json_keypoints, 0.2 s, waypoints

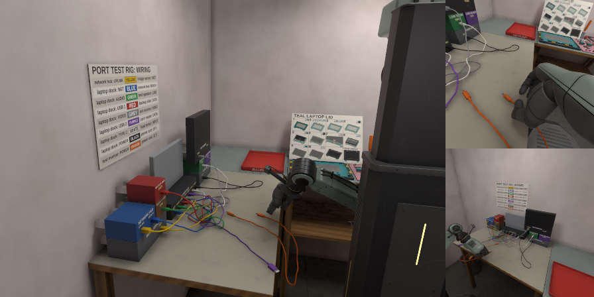R 120 371 34, 0 43 -90, 99 -12 -6, 6, tips 22 39 129, 24 74 130, 8 52 89, -13 49 79. Base. Camera -871 313 545, 94 23 -27, 24 -97 1
{"arm": {"points": [121.0, 319.4, 142.4, 107.7, 372.3, 34.8, 133.0, 369.1, 33.1], "thumb": [22.4, 38.6, 128.9], "index": [24.0, 74.4, 130.3], "middle": [7.8, 52.1, 89.2], "ring": [-13.4, 48.6, 79.4]}, "base": [0.0, 0.0, 0.000]}

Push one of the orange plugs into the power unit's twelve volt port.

{"arm": {"points": [117.7, 315.7, 138.7, 103.3, 367.7, 30.7, 128.8, 364.6, 28.9], "thumb": [22.4, 38.7, 128.8], "index": [24.0, 74.2, 130.3], "middle": [7.5, 52.1, 89.0], "ring": [-13.3, 48.6, 79.5]}}
